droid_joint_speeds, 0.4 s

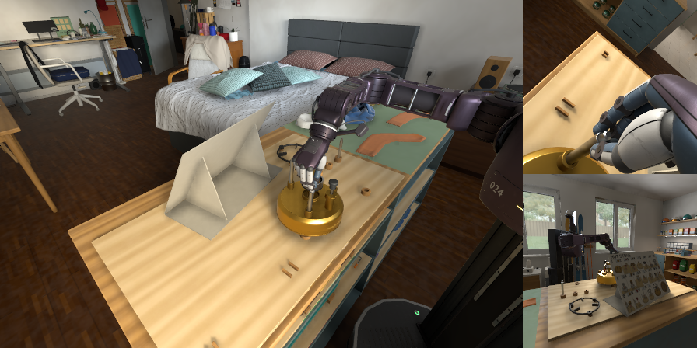R joints 91 54 -85 110 89 -59 14, 496 -111 189, -6 5 -100, 71 70 -1, 0, tips 13 31 105, 20 49 106, 5 37 102, -8 36 47, -18 35 43. Torso joints 683. Base. Camera 627 379 573, -1 -82 -58, -100 2 -1

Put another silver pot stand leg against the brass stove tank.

[0.00, 0.00, 0.00, 0.00, 0.00, 0.00, 0.00, 0.82, -0.003, -0.046, 0.006, 0.004, 0.046, 0.007, 0.002, 0.034, 0.003, 0.000, 0.000, 0.004, 0.001, -0.003, 0.002, 0.000, 0.000, 0.000, 0.000]
